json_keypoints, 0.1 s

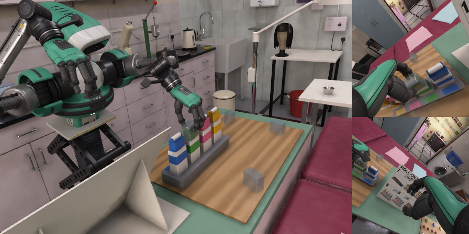R 519 -281 360, 1 0 -100, 100 -1 1, 38, tips 15 20 125, 24 73 125, 6 73 126, -10 41 66, -21 39 59. L 661 -15 169, 4 0 -100, -100 -4 -4, 28, tips 15 -26 123, 23 -69 125, 6 -69 124, -10 -43 56, -22 -42 51. Base. Camera 1114 -637 546, -58 71 -40, 79 60 -9
{"right": {"points": [516.9, -280.4, 479.7, 489.6, -280.4, 359.3, 547.5, -280.9, 360.1], "thumb": [15.1, 20.3, 124.7], "index": [23.5, 73.3, 124.9], "middle": [6.0, 73.3, 125.7], "ring": [-9.9, 40.6, 66.2], "little": [-21.0, 39.3, 59.3]}, "left": {"points": [656.5, -14.6, 288.5, 637.3, -15.8, 167.7, 685.0, -14.0, 169.5], "thumb": [14.8, -26.2, 123.1], "index": [23.4, -68.9, 125.0], "middle": [5.7, -68.9, 124.3], "ring": [-10.5, -42.9, 56.0], "little": [-22.2, -42.0, 50.7]}, "base": [0.0, 0.0, 0.000]}

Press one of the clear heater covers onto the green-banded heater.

{"right": {"points": [520.9, -280.7, 478.7, 493.4, -280.6, 358.4, 551.0, -281.2, 359.1], "thumb": [15.1, 20.5, 124.7], "middle": [6.0, 73.2, 125.7], "ring": [-9.9, 40.8, 65.9], "little": [-20.9, 38.5, 59.8]}, "left": {"points": [659.3, -15.3, 283.1, 645.6, -15.2, 162.8, 678.6, -13.9, 163.5], "thumb": [17.5, -53.7, 113.5], "index": [21.9, -54.5, 121.1], "middle": [5.4, -55.1, 119.8], "ring": [-10.7, -43.2, 55.9], "little": [-21.8, -42.0, 50.8]}, "base": [-0.1, -0.1, 0.000]}
